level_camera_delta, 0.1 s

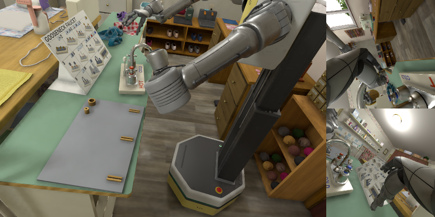R -129 448 1214, -40 79 -47, -52 -62 -60, 104, tips 9 -10 133, 25 112 135, 6 113 135, -11 113 131. L 1 504 964, -56 47 68, -78 0 -63, 10, tips 15 -31 134, 17 -66 135, 7 -47 75, -11 -44 66. Base. Camera 1479, 8 66 75, 99 -12 0

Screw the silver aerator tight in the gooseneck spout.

R500500500t500500500i500500500m500500500r500500500 L502500499501470500490t501487496i502508497m500500497r500499497 B500500500
